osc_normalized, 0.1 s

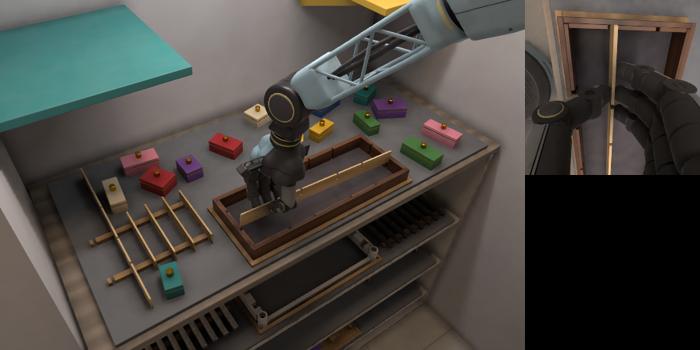R 727 69 98, 14 4 -99, 94 -32 12, 0, tips 0 -12 175, 30 9 178, 0 10 178, -30 10 178. Camera 316 611 793, 46 -58 -67, -78 -63 0

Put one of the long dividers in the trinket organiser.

[-0.001, -0.009, -0.019, -0.017, 0.001, -0.001, 1.00, 0.000, 0.000, 0.000, 0.000, 0.000, 0.000, 0.000, 0.000, 0.000, 0.000, 0.000, 0.000]
